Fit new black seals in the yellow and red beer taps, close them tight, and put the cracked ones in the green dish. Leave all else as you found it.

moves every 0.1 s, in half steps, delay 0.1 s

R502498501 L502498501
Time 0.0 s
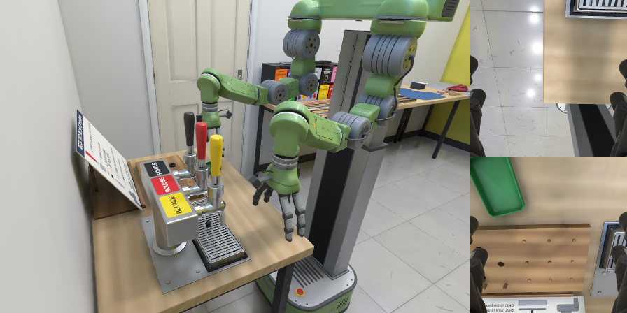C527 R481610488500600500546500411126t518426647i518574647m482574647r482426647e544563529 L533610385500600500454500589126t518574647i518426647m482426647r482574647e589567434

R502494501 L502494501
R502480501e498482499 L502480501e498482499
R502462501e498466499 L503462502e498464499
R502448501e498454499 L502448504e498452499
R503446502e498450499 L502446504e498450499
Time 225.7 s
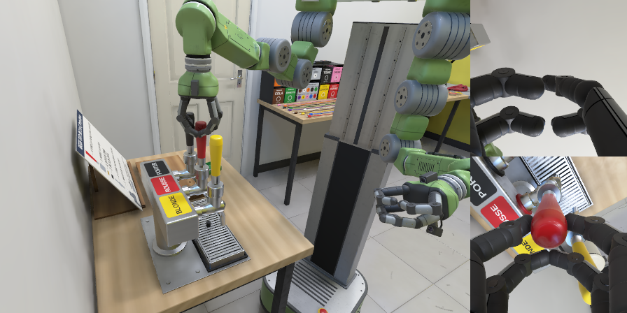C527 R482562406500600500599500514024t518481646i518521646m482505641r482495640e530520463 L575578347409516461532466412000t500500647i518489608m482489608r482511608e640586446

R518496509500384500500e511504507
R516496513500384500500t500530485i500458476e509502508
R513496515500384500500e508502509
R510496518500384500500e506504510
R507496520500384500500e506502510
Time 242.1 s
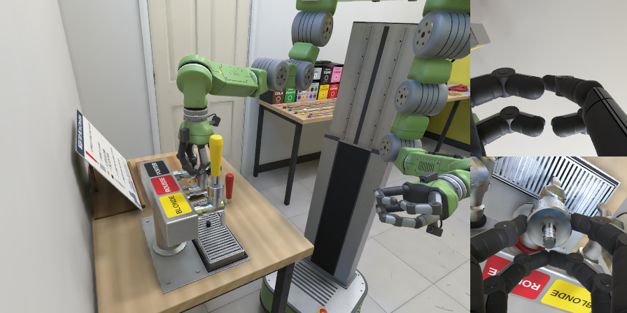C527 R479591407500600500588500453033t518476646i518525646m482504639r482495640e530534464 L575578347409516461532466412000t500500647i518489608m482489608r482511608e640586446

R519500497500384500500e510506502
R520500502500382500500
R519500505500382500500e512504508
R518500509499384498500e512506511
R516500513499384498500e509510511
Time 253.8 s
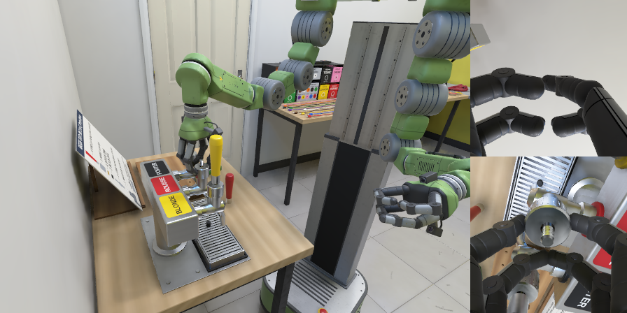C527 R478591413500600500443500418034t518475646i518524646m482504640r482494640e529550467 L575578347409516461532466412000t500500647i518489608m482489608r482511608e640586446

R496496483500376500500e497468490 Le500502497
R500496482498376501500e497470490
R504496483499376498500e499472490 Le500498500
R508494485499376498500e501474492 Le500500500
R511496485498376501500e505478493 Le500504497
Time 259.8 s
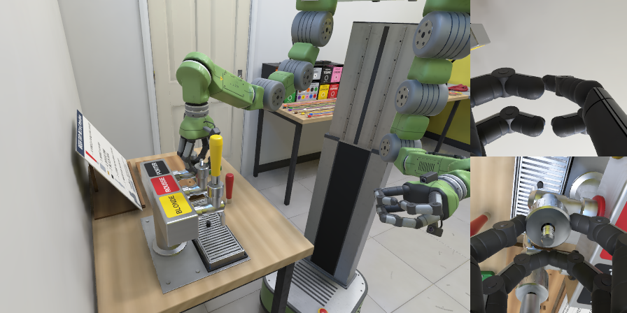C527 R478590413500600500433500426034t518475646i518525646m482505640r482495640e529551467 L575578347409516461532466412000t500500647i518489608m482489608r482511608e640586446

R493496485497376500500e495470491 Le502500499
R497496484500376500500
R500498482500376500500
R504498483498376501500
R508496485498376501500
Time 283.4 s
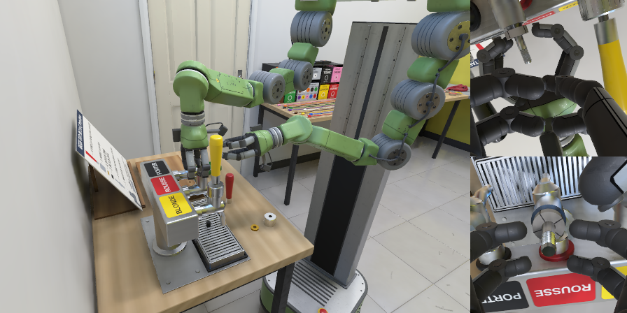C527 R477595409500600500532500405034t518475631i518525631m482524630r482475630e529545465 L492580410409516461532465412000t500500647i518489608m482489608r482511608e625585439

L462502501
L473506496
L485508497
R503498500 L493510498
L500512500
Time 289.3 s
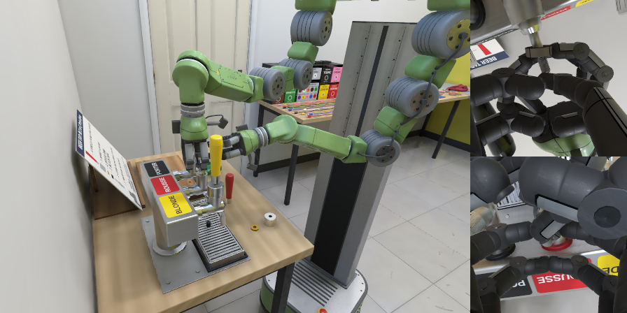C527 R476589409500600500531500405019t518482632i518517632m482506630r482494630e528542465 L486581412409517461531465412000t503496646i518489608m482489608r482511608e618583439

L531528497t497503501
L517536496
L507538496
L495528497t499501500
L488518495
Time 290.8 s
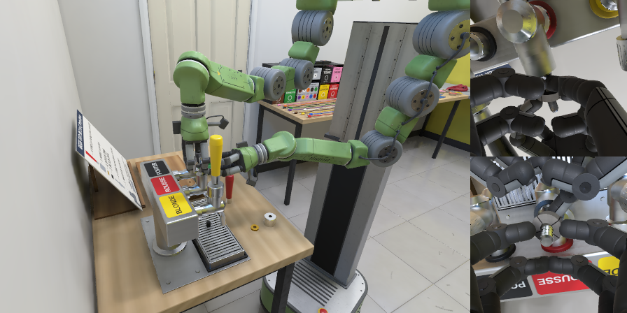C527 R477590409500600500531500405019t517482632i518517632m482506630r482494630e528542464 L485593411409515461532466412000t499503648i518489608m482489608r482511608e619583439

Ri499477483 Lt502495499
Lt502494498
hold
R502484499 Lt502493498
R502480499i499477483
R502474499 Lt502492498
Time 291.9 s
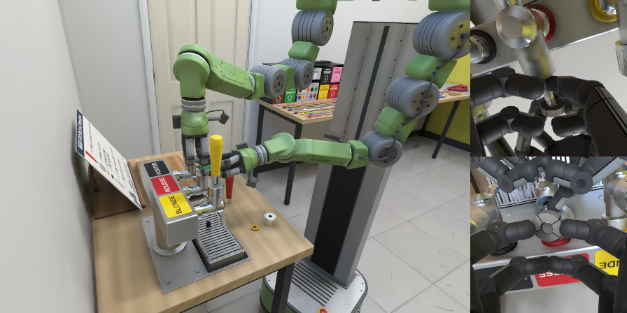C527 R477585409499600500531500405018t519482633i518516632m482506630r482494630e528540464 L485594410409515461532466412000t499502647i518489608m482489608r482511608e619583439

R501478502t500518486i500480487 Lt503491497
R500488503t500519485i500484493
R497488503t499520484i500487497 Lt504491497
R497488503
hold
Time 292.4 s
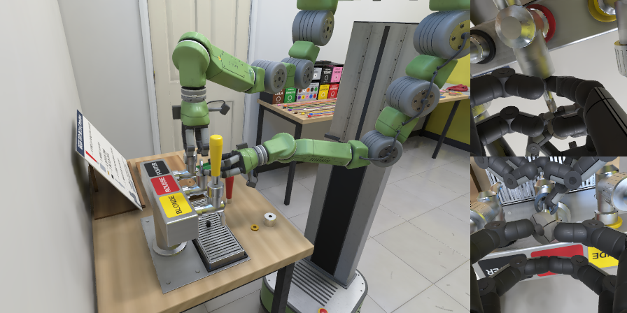C527 R477579408500600500531500405016t516480634i518513626m482506630r482494630e527536464 L485594410409515461532466412000t499500647i518489608m482489608r482511608e618583438

hold
R500500503
hold
R498500501t503520484i500483493
L497516503t505491497
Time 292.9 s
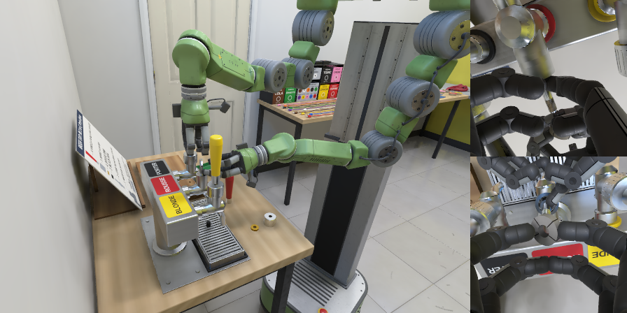C527 R477578409500600500531500405018t516481633i518515628m482506630r482494630e527535464 L485594410409515461532466412000t499500647i518489608m482489608r482511608e618583438

L498512504
L500506503
L503496503
Rt500519482i500482493 L508488501
L523484502
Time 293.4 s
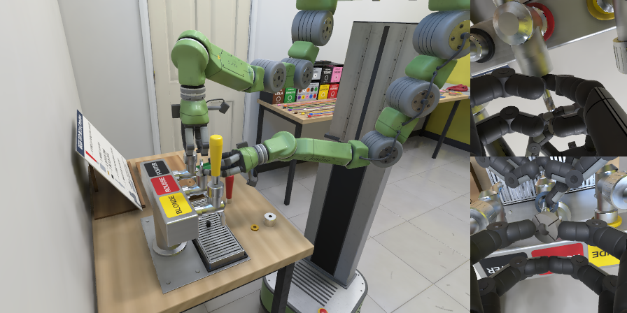C527 R477579408500600500531500405017t518482633i518515628m482506630r482494630e527535464 L485592410409516461532466412000t502498647i518489608m482489608r482511608e619583439

R503498503i500483494 L543482501t502495498
L564480496t498503501
R508498504 L582476483t496507502
R526498509i500480490 L591472468t496507502
R546502521e532516523 L596470456e543502501
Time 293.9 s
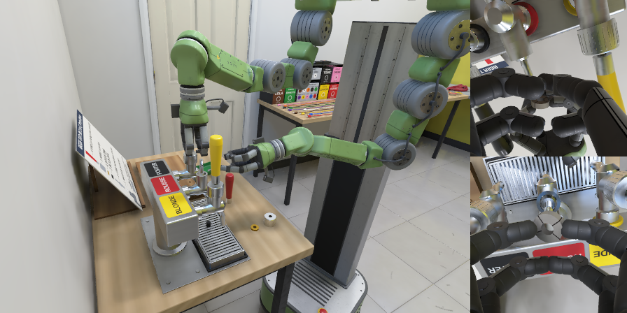C527 R477579409500600500531499405018t519483631i518518631m482506630r482494630e528536464 L499588408409517462531465411000t501497646i518489608m482489608r482511608e631585439

R566508539501494502500t500517485i501478489e550524541 L596472446e576504513
R577524558502484499500e561530558 L595478442e545500510
R574534582502466499500 L592486436e560494528
R559542599502448499500 L589490431
R533546608502438499500 L588492427
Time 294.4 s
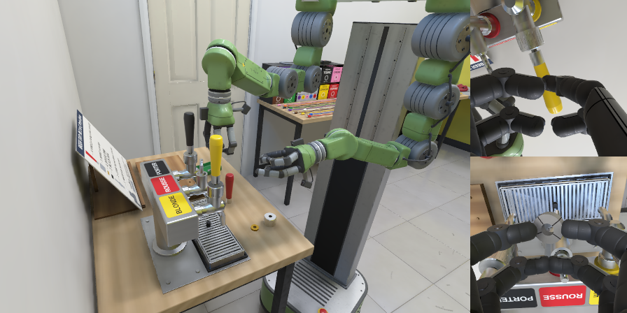C527 R494584423499600499546500411018t518483631i518518631m482506630r482494630e541542477 L523583393409517462531466411000t500500646i518489608m482489608r482511608e650586443

R508556613502436499500e543538576 L586494425e513494525
R487560612502436499500e533542564 L583494425e501494541
R476562611502436499500e526540556 L583494425e496494524
R469560609503436500500e523530549 L585494427e475498529
R467560611503436500500 L588494427
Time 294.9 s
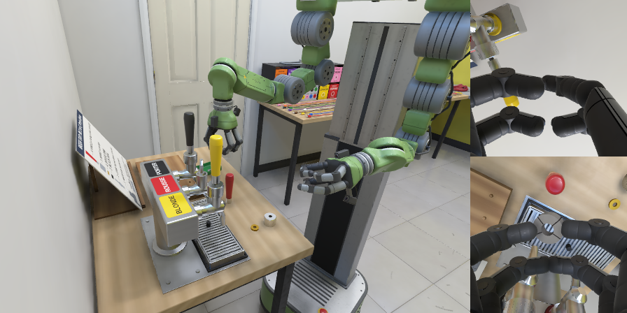C527 R493598451500600499586499450018t518483631i518518631m482506630r482494630e552552496 L545581373409516461531466411000t500500646i518489608m482489608r482511608e653583454

R465558608501436502500 L589492429
R463558606500436500500 L588490427
R462558607501436502500 L585492427
R463558609501438502500 L582494429
R466556609501438502500 L566496442
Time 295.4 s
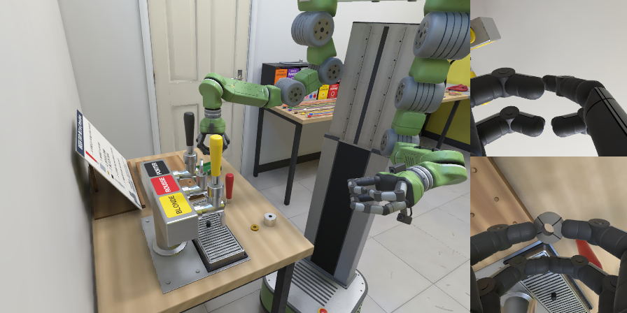C527 R483613478501600499600500504018t518483631i518518631m482506630r482494630e555556504 L567579355409516461531465412000t500500646i518489608m482489608r482511608e643585453

R470554608501438502500 L549498459
R480548600501444502500 L525498480
R485542591501450502500 L510498494
R490534576501458502500
R493526560501468502500
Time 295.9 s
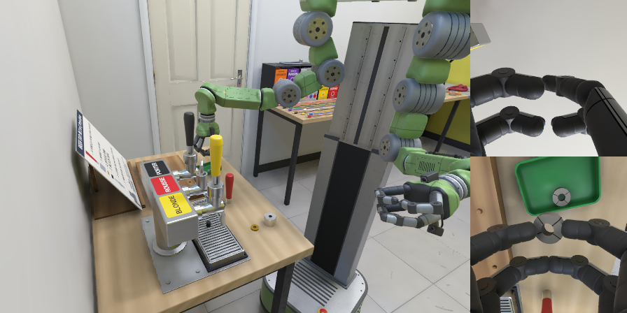C527 R477626504501600499586500551018t518483631i518518631m482506630r482494630e554558508 L576578347409516461532465412000t500500646i518489608m482489608r482511608e640586446

R498518541501478502500
R501508526501486502500
R502502512501492502500
R501500504
L501500502
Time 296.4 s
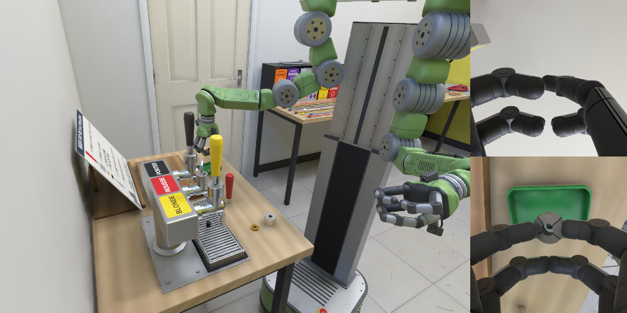C527 R477629511500600500577500564018t518483631i518518631m482506630r482494630e553559510 L576578347409516461532466412000t500500646i518489608m482489608r482511608e640586446

hold
R503502500
R503520503
R501540504
R501552504
R501554504
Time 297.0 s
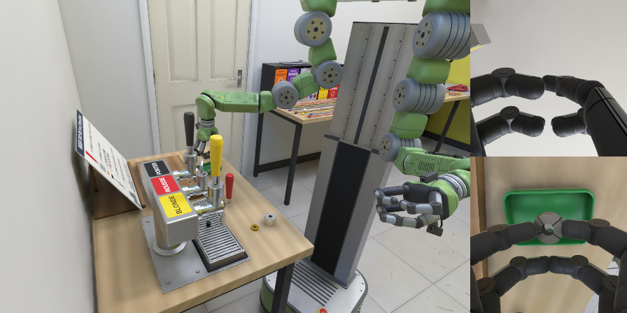C527 R476635512500600500577500564018t518483631i518518631m482506630r482494630e552561510 L576578347409516461532466412000t500500646i518489608m482489608r482511608e640586446

R501544504
R501534504
R501528502
R501526502
R501522502
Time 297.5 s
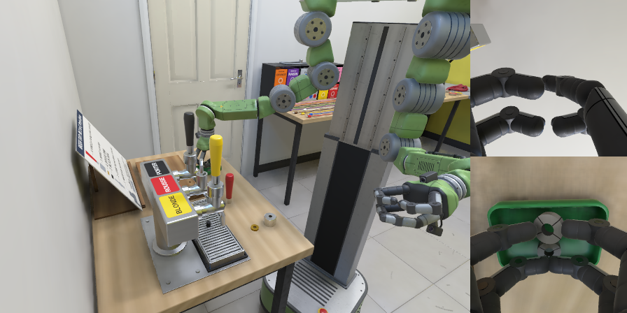C527 R476645512500600500577500564018t518483631i518518631m482506630r482494630e551564510 L575578347409516461532466412000t500500646i518489608m482489608r482511608e640586446

R503518500
R501510502
hold
hold
R503498500
Rt501514491i501483492m500483488r500517488
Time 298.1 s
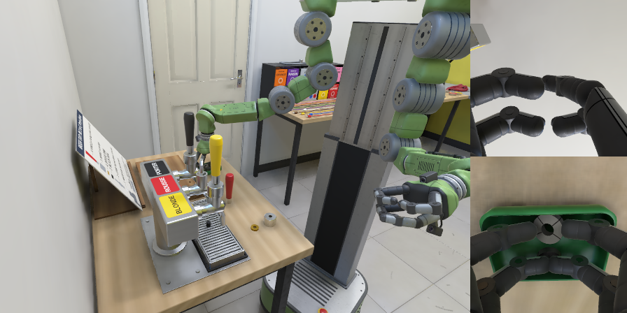C527 R476649512500600500577500564018t518483631i518518631m482506630r482494630e550566510 L575578347409516461532466412000t500500646i518489608m482489608r482511608e640586446

Rt500505497i500493498m500494497r500507497
Rt500499500i500500501m500500501r500500501
R501498502t500499499i500501500m500501500r500499500
R501496502t500499499i500502500m500502500r500498500
R501486502t500498499i500502499m500502499r500498499
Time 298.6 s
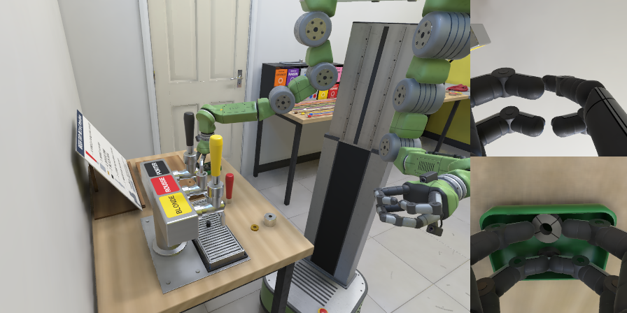C527 R476649512500600500577500564021t518481631i518518632m482507631r482493631e550565510 L575578347409516461532466412000t500500646i518489608m482489608r482511608e640586446

R501476502t500496499i500506499m500507499r500493499
R503462500t500493500i500510499m500515500r500485500
R502450499t500502500i500501499m500508500r500492500
R499442498500488500500t501499500i500503499m500509500r500491500
R492438496500474500500t501498500i500503500m500507500r500493500
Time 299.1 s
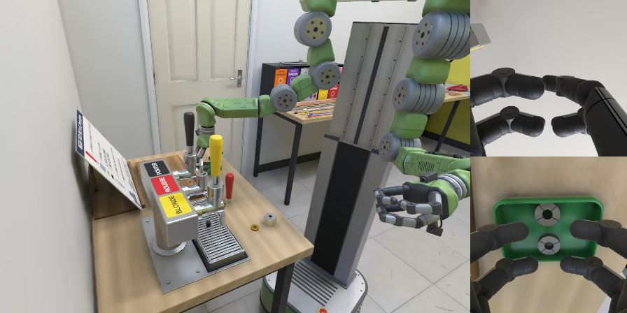C527 R476638512500600500575500566030t518478631i518524631m482519630r482481630e552563510 L576578347409516461532466412000t500500646i518489608m482489608r482511608e640586446

R477440485500454500500i500503500
R456446472499436498500t500498500i500501500
R433460460502420499500i500498500
R418474451500414500500
R414488450500414500500
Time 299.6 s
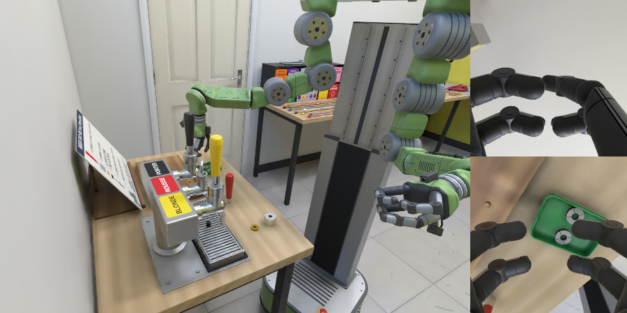C527 R463627504500600501526499596036t519474630i518526631m482525630r482475630e539556508 L576578347409516461532466412000t500500646i518489608m482489608r482511608e640586446

R416494453500420500500
R427498459498428501500
R436500464498438501500
R449500473498452501500
R461500478498462501500
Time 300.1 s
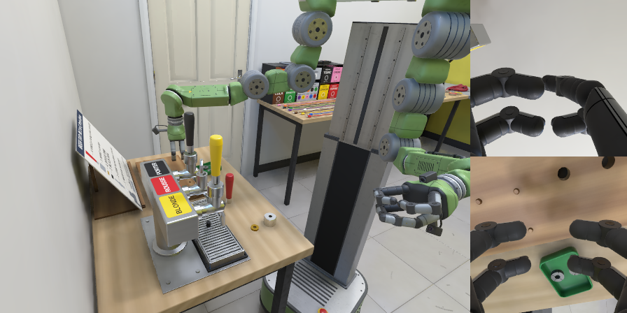C527 R445627494501600501470500596035t518474630i518525631m482525630r482475630e522550504 L575578347409516461532466412000t500500646i518489608m482489608r482511608e640586446

R473500486498474501500e470496492 Le499500498
R484500490498482501500
R493498495
hold
hold
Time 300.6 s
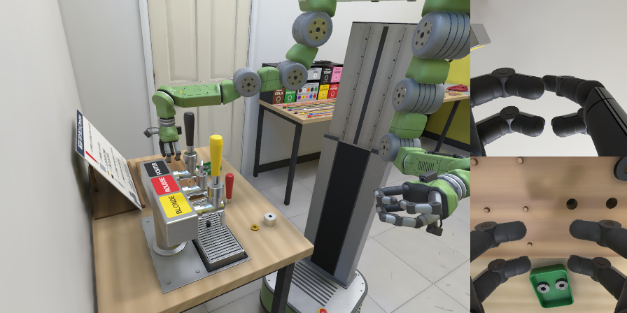C527 R440627491501600500454500589035t518474630i518525631m482525630r482475630e514548502 L575578347409516461532466412000t500500646i518489608m482489608r482511608e640586446

B500499500
B501492500
B503479500
B505465500
B505455500
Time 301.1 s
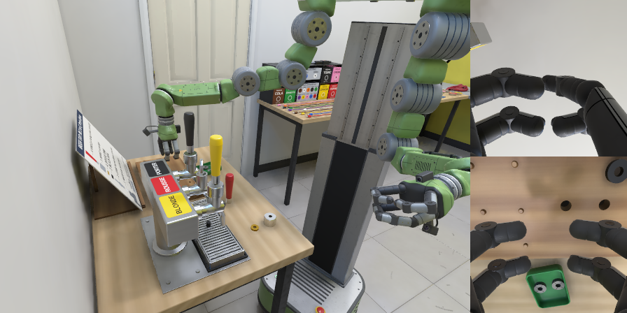C527 R437626493500600500454499589035t518474630i518525631m482525630r482475630e512548504 L573579349409516461532466411000t500500646i518489608m482489608r482511608e637586448

B505453500
B505457500
B504468500
B502483500
hold
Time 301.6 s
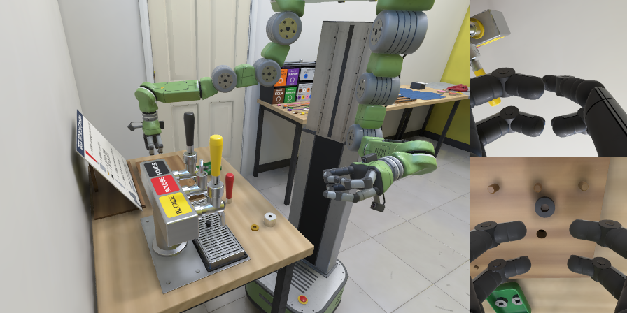C527 R418628509501600499454501589035t518474630i518525631m482525630r482475630e495548518 L553578365409517461531465412000t500500646i518489608m482489608r482511608e620586462

hold
hold
hold
hold
hold
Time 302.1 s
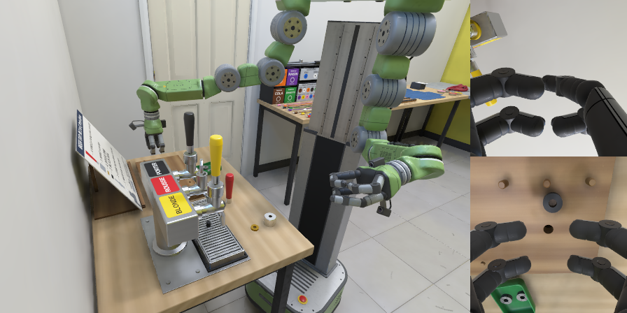C527 R420626507500600500454500589035t518474630i518525631m482525630r482475630e494548518 L556579362409516461532466412000t500500646i518489608m482489608r482511608e619586462

hold
hold
hold
hold
R506520501
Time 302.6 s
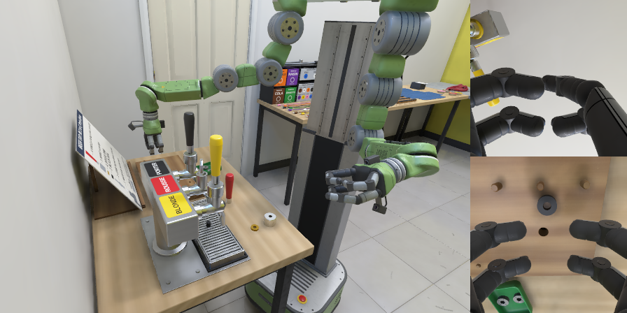C527 R419627508500600500454500589035t518474630i518525631m482525630r482475630e494548518 L555578364409516461532466412000t500500646i518489608m482489608r482511608e619586463

R506544501 L500498503
R506560501
R504558499
R506552501
R504538499500500503500
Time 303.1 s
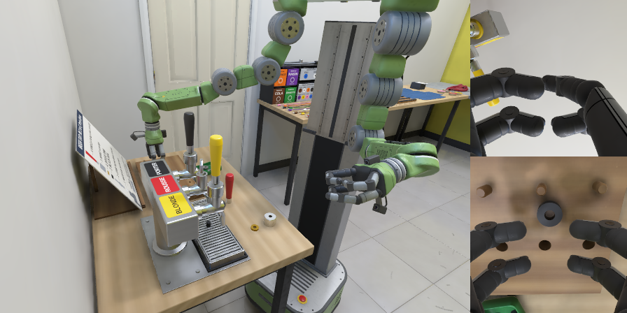C527 R420639508501600500454500589035t518474630i518525631m482525630r482475630e493552518 L555578364409516461532465412000t500500646i518489608m482489608r482511608e619586463

R504524499
R504516499
R503512500e499512498
R501512502e499514498 Le500506497
R501508502
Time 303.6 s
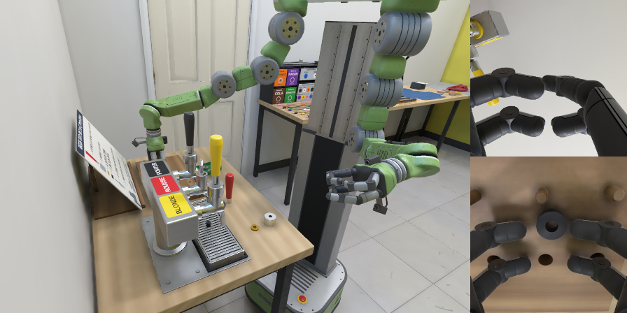C527 R421645507500600500454500589035t518474630i518525631m482525630r482475630e492554518 L555579364409516461532466412000t500500646i518489608m482489608r482511608e619586463

hold
hold
hold
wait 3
R503498503
hold
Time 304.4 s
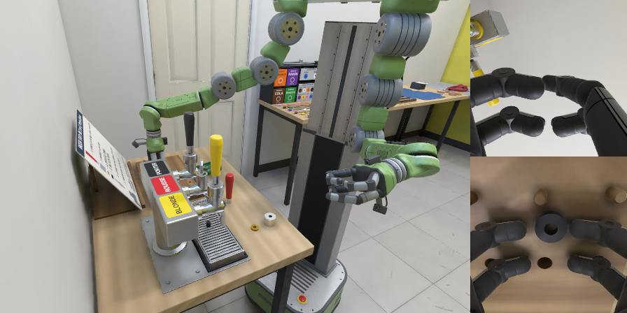C527 R420646507500600500454500589035t518474630i518525631m482525630r482475630e492555518 L555578364409516461532466412000t500500646i518489608m482489608r482511608e619586463

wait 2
Rt500506500i500494500m500495500r500505500
Rt500511500i500489500m500489500r500511500
Rt500502499i500497499m500497499r500503499
Rt500497500i500499500m500499500r500501500
Rm500496500r500504500
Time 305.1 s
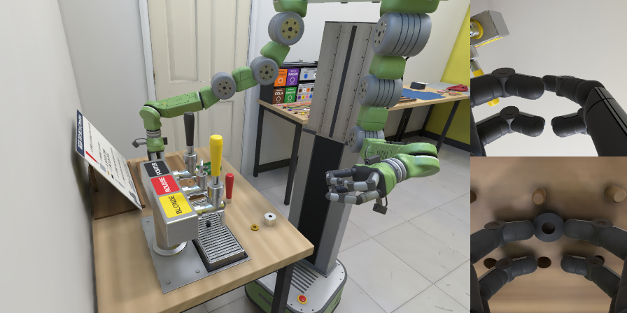C527 R420646508500600500454500589025t518480630i518520631m482519630r482481630e492555518 L555578364409516461532466412000t500500646i518489608m482489608r482511608e619586463

R503500500t500500499i500496499m500497500r500504500
Rt500504498i500493497m500493497r500507497
R503500500t500504500i500498500m500499500r500501500
Rt500502500
R503500500t500503500i500496499m500498500r500502500
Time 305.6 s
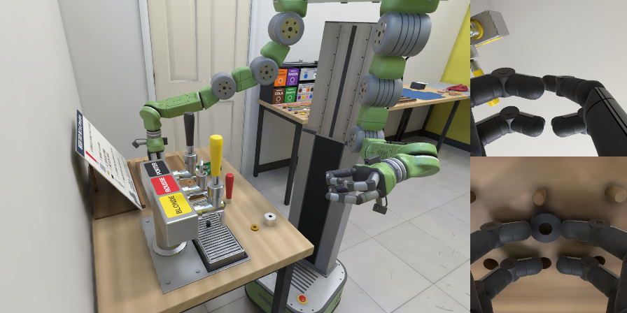C527 R420646508500600500454500589023t518479630i518518630m482514629r482486629e492555518 L555578364409516461532466412000t500500646i518489608m482489608r482511608e619586463

Rt500504499i500493497m500495498r500505498
R503502500
Rt500506498i500492497m500496498r500505498
hold
Rm500498500r500502500
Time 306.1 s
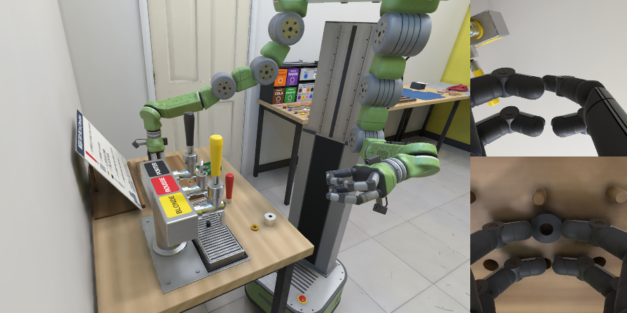C527 R420647508500600500454500589021t518480630i518518630m482510628r482490628e492556518 L555578364409516461532466412000t500500646i518489608m482489608r482511608e619586463

hold
hold
R501494502
R503488503
R501484502
R501482502
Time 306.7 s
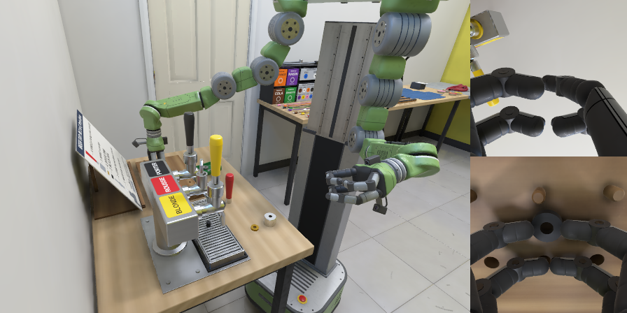C527 R421646508500600500454500589021t518481631i518518630m482508628r482492628e492555518 L555578364409516461532466412000t500500646i518489608m482489608r482511608e619586463

R503482500
R503484500
R503484500
R501484502
R503490500
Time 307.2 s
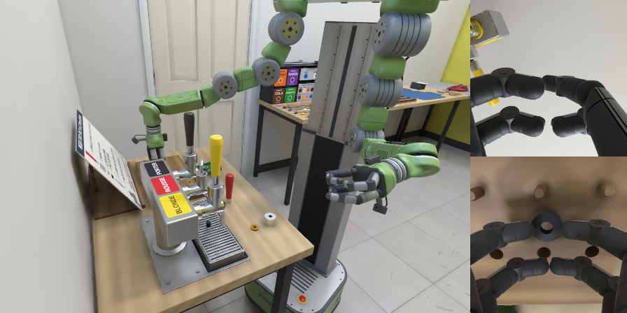C527 R420642508500600500454500589021t518481631i518517630m482508628r482492628e493555518 L555578364409516461532466412000t500500646i518489608m482489608r482511608e619586463

hold
hold
hold
R503476500
R504454499500504500500
R508434491500518500500
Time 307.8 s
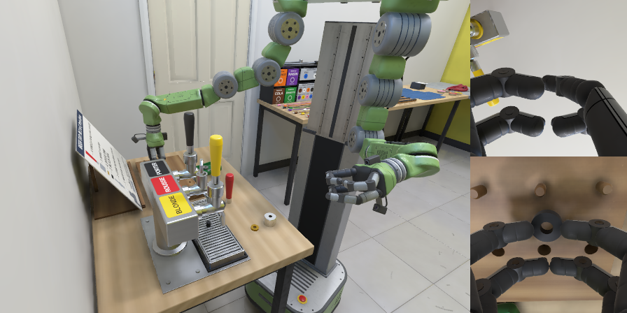C527 R421640508500600500454500589021t518481631i518517630m482508628r482492628e494554518 L555578364409516461532466412000t500500646i518489608m482489608r482511608e619586463

R516424479500534500500
R526410460500552500500
R534402443502564499500
R536400428502572499500
R536404418500576500500
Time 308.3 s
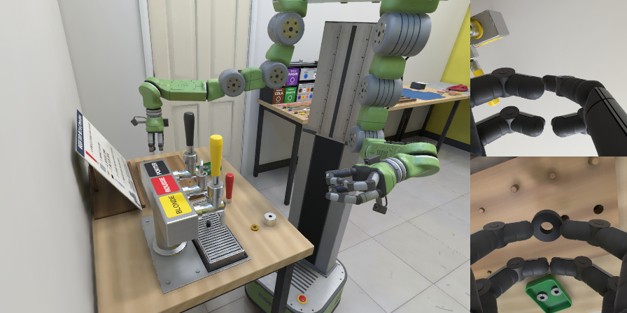C527 R425619500499600500486500599021t518481631i518517630m482508628r482492628e501552516 L555578364409516461532466412000t500500646i518489608m482489608r482511608e619586463

R534410407499576498500
R533418399499574498500
R530424392499574498500
R530432389499576498500
R527438386499576498500
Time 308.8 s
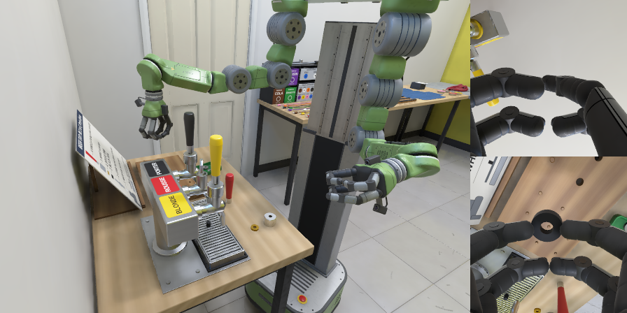C527 R433597476499600500550500586021t518481631i518517630m482508628r482492628e504546506 L555578364409516461532466412000t500500646i518489608m482489608r482511608e619586463

R526444385499574498500
R526448385500574500500
R527452386500574500500
R529456388500574500500
R530456386497574500500
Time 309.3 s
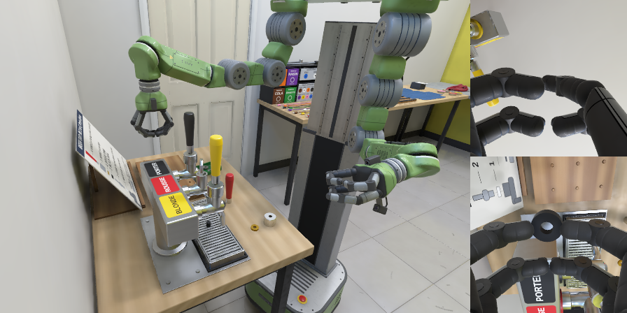C527 R439583446500600501593500537021t518481631i518517630m482508628r482492628e500539490 L555578364409516461532466412000t500500646i518489608m482489608r482511608e619586463

R533460389498574501500
R539462394498574501500i500493498
R547466401498574501500
R558468407498574501500
R572476424498574501500t500507497i500492497m500499500r500502500
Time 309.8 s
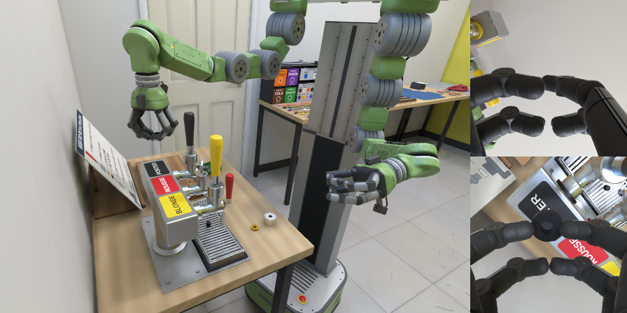C527 R448574418500600501596500472020t518481631i518517631m482508628r482492628e499531472 L555578363409516461532466412000t500500646i518489608m482489608r482511608e619586463

R585482445498572501500t500506498i500493498m500500501r500500501
R588492471497564500500t500505498i500494498m500501501r500499501e545514491 Le499500496
R583496493497556500500i500495498m500502501r500498501e548514507 Le499500496
R570502512499544498500t500504498m500502501r500498501e541514518 Le499500496
R554502518500534500500r500498501e534512519 Le499500496
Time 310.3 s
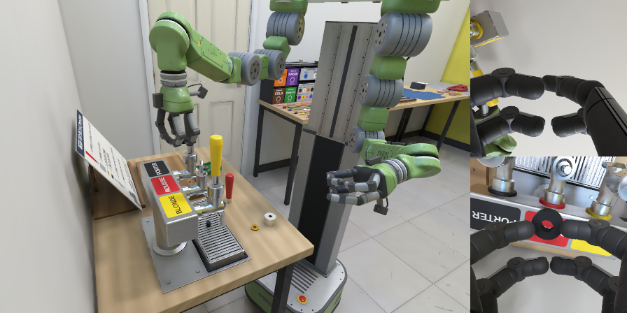C527 R469570404499600500564501423020t518481631i518518632m482509629r482492629e510531466 L555579363409516461532466412000t500500646i518489608m482489608r482511608e619586463

R535504517502524499500t500503499i500496499e522510513
R522504513502516499500m500501501e513504510 Le499500496
R512502508r500499501e505500506
Rm500501501e501500502
hold
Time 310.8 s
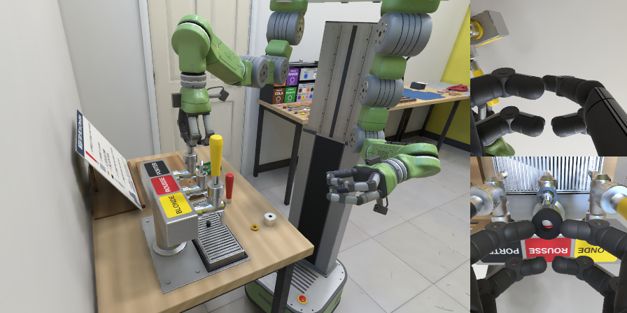C527 R478571407500600501547501412020t519481632i518518632m482510630r482490630e516534470 L555578363409516461532466412000t500500646i518489608m482489608r482511608e619586463

Rr500499500
Rm500501500
hold
R498498504
R498498504500502500500
hold
R501500504
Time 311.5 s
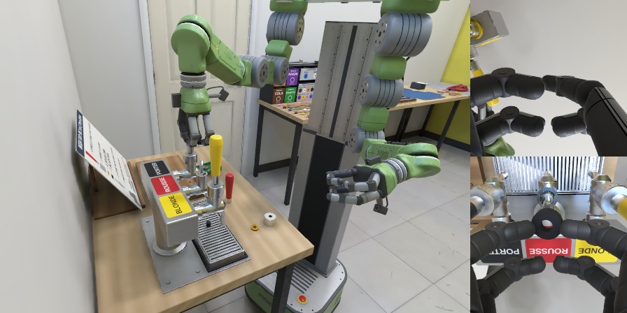C527 R477571408500600501546501411020t519481632i518517632m482512630r482489630e515534470 L555578363409516461532466412000t500500646i518489608m482489608r482511608e619586463

hold
hold
R501514504e500506503
R499532506e501516507
R499542506e502522509
